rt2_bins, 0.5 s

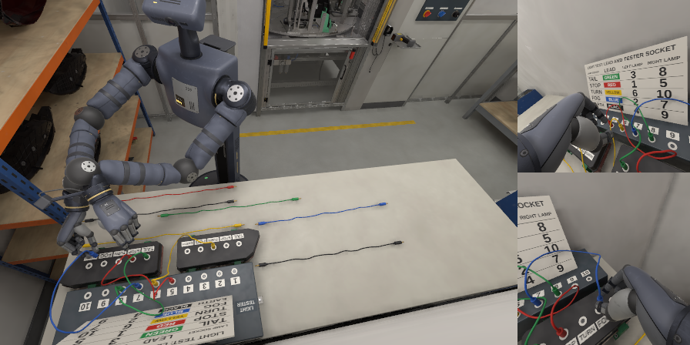R 716 84 151, 10 60 -80, 99 -17 0, 1, tips 14 35 125, 16 58 126, 6 45 64, -10 43 57, -21 41 52. L 653 213 254, 27 23 -94, -8 -96 -26, 6, tips 15 -31 124, 15 -62 125, 7 -44 75, -10 -40 66, -21 -39 59. Base. Camera 681 621 908, -55 -26 -79, -50 86 6

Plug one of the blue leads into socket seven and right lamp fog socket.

0 131 134 107 128 128 128 255 128 128 128 128 128 128 128 128 128 128 128 128 128 128 128 116 116 135 136 146 114 238 128 128 128 128 128 128 128 128 128 128 128 128 128 128 128 128 128 128
